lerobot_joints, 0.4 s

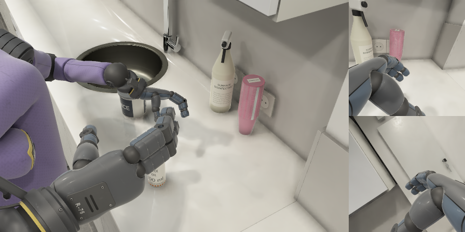R joints 70 35 -33 111 -101 43 -102, 478 -62 544, -10 99 -12, 96 13 26, 83, tips 17 -11 104, 26 92 107, 7 92 107. L joints -28 48 24 134 31 -52 88, 406 406 160, 54 -49 -68, -67 -74 -1, 71, tips 17 3 106, 26 -83 107, 7 -83 107. Torso joints 446. Camera 609 -344 819, -19 74 -64, 97 25 0
{"right_j1.pos": 69.8, "right_j2.pos": 34.8, "right_j3.pos": -33.2, "right_j4.pos": 111.1, "right_j5.pos": -101.4, "right_j6.pos": 42.8, "right_j7.pos": -101.8, "right_grip.pos": 100, "right_thumb_x.pos": 16.7, "right_thumb_y.pos": -10.8, "right_thumb_z.pos": 104.2, "right_index_x.pos": 26.3, "right_index_y.pos": 91.7, "right_index_z.pos": 106.6, "right_middle_x.pos": 7.2, "right_middle_y.pos": 91.7, "right_middle_z.pos": 106.6, "left_j1.pos": -27.9, "left_j2.pos": 47.6, "left_j3.pos": 24.4, "left_j4.pos": 133.5, "left_j5.pos": 30.9, "left_j6.pos": -52.2, "left_j7.pos": 88.0, "left_grip.pos": 86, "left_thumb_x.pos": 16.7, "left_thumb_y.pos": 3.1, "left_thumb_z.pos": 105.7, "left_index_x.pos": 26.3, "left_index_y.pos": -83.4, "left_index_z.pos": 106.7, "left_middle_x.pos": 7.2, "left_middle_y.pos": -83.4, "left_middle_z.pos": 106.7, "t1.pos": 445.8}

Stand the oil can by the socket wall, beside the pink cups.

{"right_j1.pos": 69.8, "right_j2.pos": 34.8, "right_j3.pos": -33.2, "right_j4.pos": 111.0, "right_j5.pos": -101.4, "right_j6.pos": 42.8, "right_j7.pos": -101.8, "right_grip.pos": 100, "right_thumb_x.pos": 16.7, "right_thumb_y.pos": -10.8, "right_thumb_z.pos": 104.2, "right_index_x.pos": 26.3, "right_index_y.pos": 91.7, "right_index_z.pos": 106.6, "right_middle_x.pos": 7.2, "right_middle_y.pos": 91.7, "right_middle_z.pos": 106.6, "left_j1.pos": -40.5, "left_j2.pos": 49.6, "left_j3.pos": 28.4, "left_j4.pos": 137.8, "left_j5.pos": 41.4, "left_j6.pos": -41.3, "left_j7.pos": 76.6, "left_grip.pos": 86, "left_thumb_x.pos": 16.8, "left_thumb_y.pos": 3.3, "left_thumb_z.pos": 105.3, "left_index_x.pos": 26.3, "left_index_y.pos": -83.7, "left_index_z.pos": 106.7, "left_middle_x.pos": 7.2, "left_middle_y.pos": -83.5, "left_middle_z.pos": 106.7, "t1.pos": 445.7}
